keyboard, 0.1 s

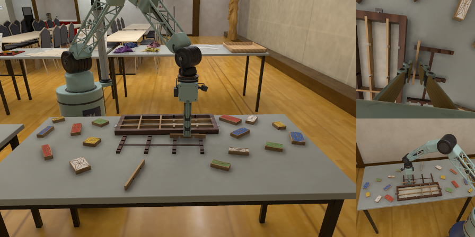R 39 538 1071, -1 100 0, -1 0 -100, 22. Base. Camera 585, 0 41 91, 100 0 0

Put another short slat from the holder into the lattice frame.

> f2
